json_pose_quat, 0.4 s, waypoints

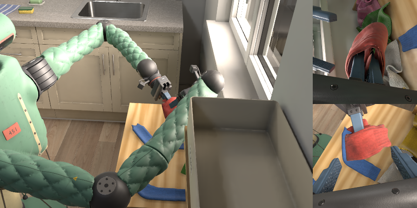R 698 299 227, -54 40 -74, 60 80 -1, 88. L 656 326 177, 72 -54 -44, -33 29 -90, 4. Camera 897 -751 933, -23 79 -56, 96 29 3
{"right": {"position": [0.698, 0.299, 0.227], "rotation": [0.342, -0.296, -0.885, -0.111], "gripper": 0.088}, "left": {"position": [0.656, 0.326, 0.177], "rotation": [0.246, -0.367, 0.765, -0.469], "gripper": 0.004}}

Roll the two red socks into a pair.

{"right": {"position": [0.674, 0.316, 0.194], "rotation": [0.342, -0.297, -0.885, -0.111]}, "left": {"rotation": [0.247, -0.366, 0.765, -0.468], "gripper": 0.000}}
